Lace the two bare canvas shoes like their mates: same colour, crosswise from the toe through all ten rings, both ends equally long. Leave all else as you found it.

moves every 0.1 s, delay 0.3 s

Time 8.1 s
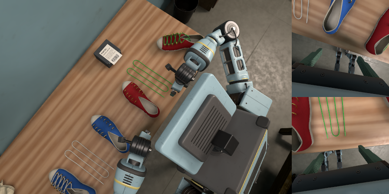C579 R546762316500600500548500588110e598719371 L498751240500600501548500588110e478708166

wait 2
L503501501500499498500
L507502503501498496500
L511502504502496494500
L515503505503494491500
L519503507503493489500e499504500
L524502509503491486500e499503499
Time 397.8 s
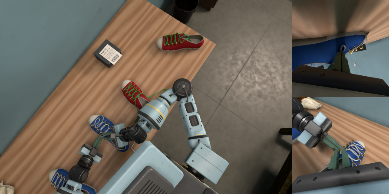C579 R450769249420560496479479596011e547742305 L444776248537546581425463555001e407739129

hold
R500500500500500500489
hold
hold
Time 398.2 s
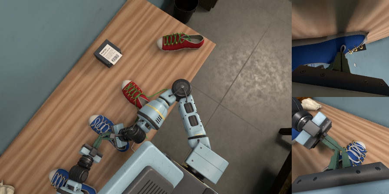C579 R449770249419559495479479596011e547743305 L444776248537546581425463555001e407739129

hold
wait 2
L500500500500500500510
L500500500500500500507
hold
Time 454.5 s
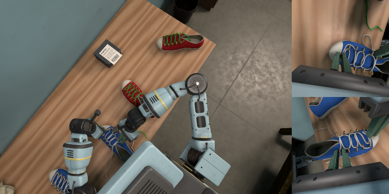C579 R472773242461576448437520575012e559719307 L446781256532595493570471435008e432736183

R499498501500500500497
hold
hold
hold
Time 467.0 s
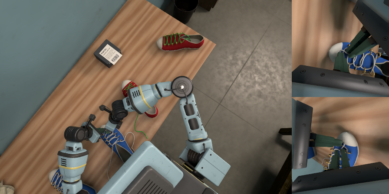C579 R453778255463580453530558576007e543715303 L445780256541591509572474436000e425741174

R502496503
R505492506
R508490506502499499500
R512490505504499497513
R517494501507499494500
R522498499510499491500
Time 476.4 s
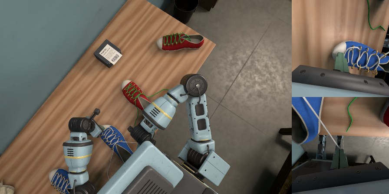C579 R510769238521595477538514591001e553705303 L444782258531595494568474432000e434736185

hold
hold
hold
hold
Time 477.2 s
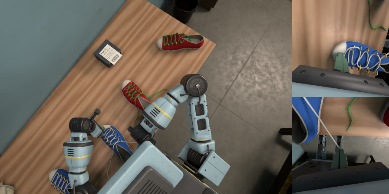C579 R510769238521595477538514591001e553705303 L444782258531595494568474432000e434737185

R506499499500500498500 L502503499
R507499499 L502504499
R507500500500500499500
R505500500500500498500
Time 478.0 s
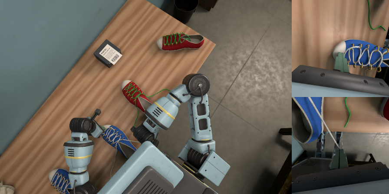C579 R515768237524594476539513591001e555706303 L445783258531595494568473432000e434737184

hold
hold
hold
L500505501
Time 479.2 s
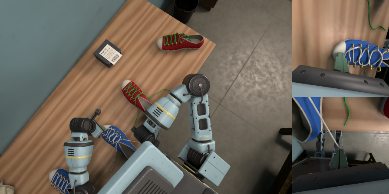C579 R516768237525594476539513591001e555705303 L445783258531595494568473432000e434737184

R500503491500500494500
R502501494500500496500
R505500496
R507500497
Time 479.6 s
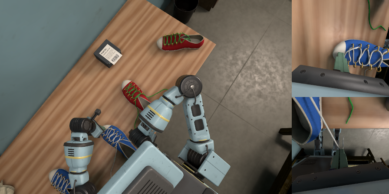C579 R515770233534591476540508591001e546705301 L445783258531595494568473432000e434737184

R507500498
R505500499
hold
hold
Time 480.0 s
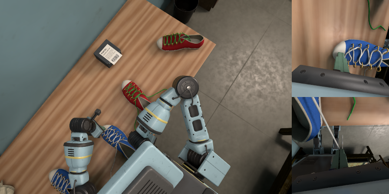C579 R517770231538590477540507591001e544705301 L445783258531595494568473432000e434737184

hold
hold
hold
hold
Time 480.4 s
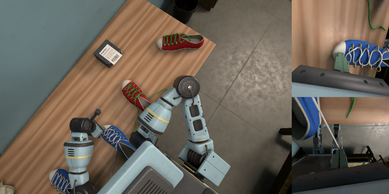C579 R518770231537590476541507591001e545705301 L445783258531595494568473432000e434737184

R500500500
hold
hold
hold
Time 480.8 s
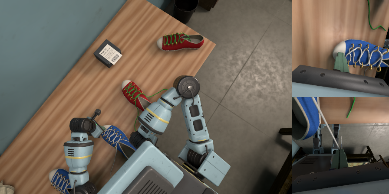C579 R518770231537590476541507591001e545705301 L445783258531595494568473432000e434737184

R494496502501500501500
R486491505502500503500
R477484509504501506500
R470481512506501507500
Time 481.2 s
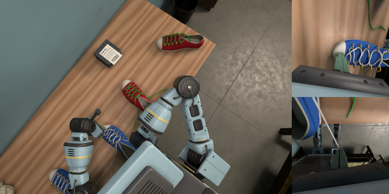C579 R518770231537590476541507591001e545705301 L445783258531595494568473432000e434737184

R466486517506501508500e494499498 L498498501
R465494522506502509500e497504501 L496490500
R467501526505502508500e498502500 L493481497501500501500
R469506526505501508500 L491473490502500502540
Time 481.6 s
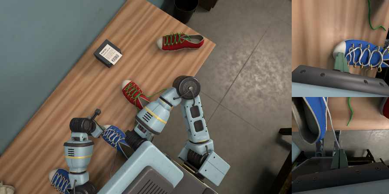C579 R510765234532593481541505591001e544701299 L445783258531595494568473432000e434737184

R472514525505501507500 L490469480503500503500
R476522526505501506500 L489468472504499504500
R479527526504501505500 L489468469505499504500
R482529525503501505500 L490469469505499504500e476486465
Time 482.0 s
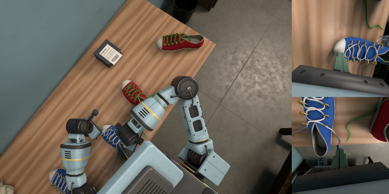C579 R494763245518598489542503591001e542703299 L442776256529595495569475432003e431733182

R483530524503500505500 L492474474504499503500e482486470
R483529524503500504500e498512503 L494479480503499502500
R484528524503501504500e497512502 L495486486501500502500
R485526522503501504500e497513502 L497491491
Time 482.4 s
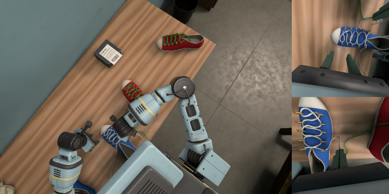C579 R484774256510599494543501590001e541709301 L437762243523597503571485431040e419728167

R488522517e496510501 L499497496500500500500
R490516512501500502500
R493512507
R495508505500500501521
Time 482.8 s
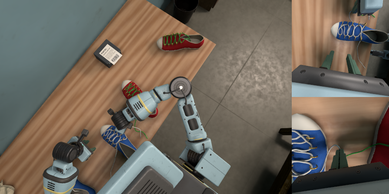C579 R477787267505600498544500590001e540715302 L435755236520598506572489431040e415725160

R498504503500500500500
hold
hold
hold
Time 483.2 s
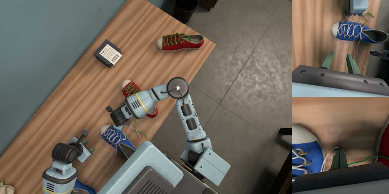C579 R474792271503600499544500590008e539718302 L435755236520598506572490431040e415724159

R500500500
hold
hold
R500494500
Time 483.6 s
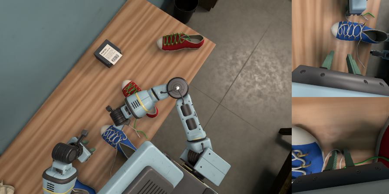C579 R474793271503600499544500590022e538718302 L435755236520598506572490431040e415724159

R499487500
R499480500
R500474500500500500518
R500466501
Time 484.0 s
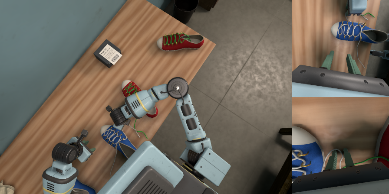C579 R474792271503600499544500590022e539718302 L435755236520598506572490431040e415724159

R499459501e505478496
R499455500
R499456500
R499463500
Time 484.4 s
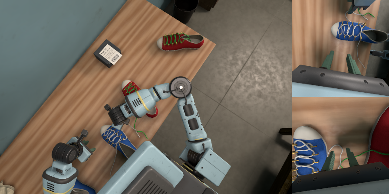C579 R473780271503600499544500590040e540713302 L435755236520598506572490431040e415724159

R500471500
R500480500
R500488500
hold
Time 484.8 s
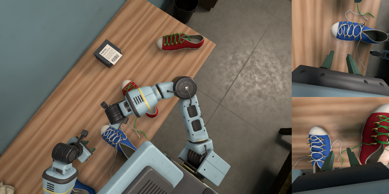C579 R473761271503600499544500590040e542705300 L435755236520598506572490431040e415724159

hold
hold
R499500501
R499501500500500500460 L501501499500500500486
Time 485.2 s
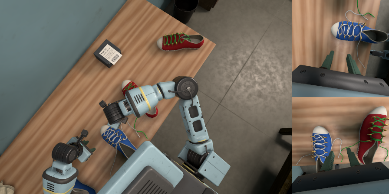C579 R473755271503600499544500590040e542702299 L435755236520598506572490431040e415724159

R494504498499501500500 L505505497501498500500
R488509496497502499500 L511511493502494501500
R478516492494504498500e479507495 L520520487503490501500
R469523489491505498500e469512492 L528527482504487501500
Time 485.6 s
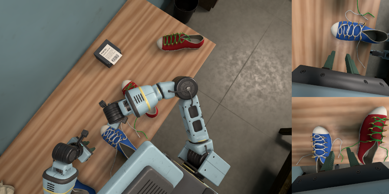C579 R473756271503600499544500590031e542702299 L436755236520598506572490432027e415725159

R464527487490506498500e467517491 L532531480504485501500
R464527487490506498500 L533531480504484501500
R469524489491505498500 L532531480504484501500
R475521491493504499500 L530529481504486501500
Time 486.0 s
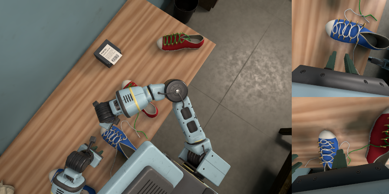C579 R462764268506599488550508586000e533706297 L445765229516598515583495444026e412730152

R485519492496502499500 L523525487503490500500
R493517494498501500500 L515522494501493500500
R498516496 L508522500
R501515496 L504521504
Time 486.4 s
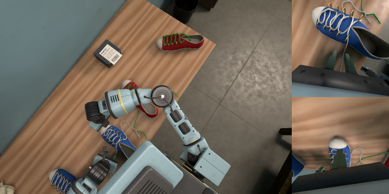C579 R449774263507597476556516581000e520715293 L459778221510597524593500464026e410738145

R501513497 L502517504
R500510498 L501512503501500500500
R500505499
hold
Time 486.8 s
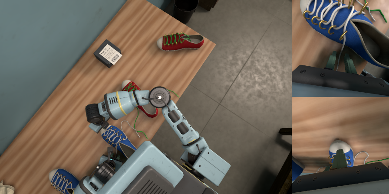C579 R448781261507596475557517581000e518719292 L462788221509597525595500468026e411743146

L500500500
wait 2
R501502499
R501503499
hold
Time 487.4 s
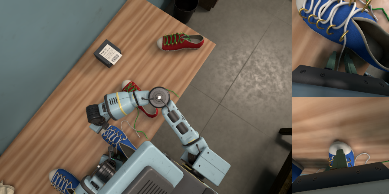C579 R448783261507597475557517581000e518721292 L462790222508596526595500468026e411745146

R501504499
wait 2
R500503499500500499500 L500500500500500500474
hold
R500504498
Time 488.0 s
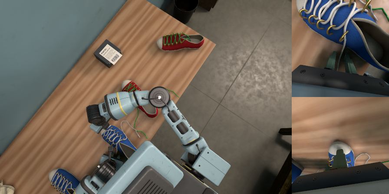C579 R448783261507597475557517581000e518721292 L462790222508596526595500468026e411746146

hold
hold
R501503499
hold
